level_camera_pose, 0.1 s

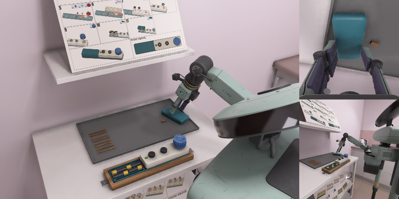R 128 689 982, -28 92 26, -68 0 -73, 46. Base. Camera 1611, 1 55 83, 100 -1 0
R532672496472592526432500427046 B500500500

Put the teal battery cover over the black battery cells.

R532672496472592526432500426067
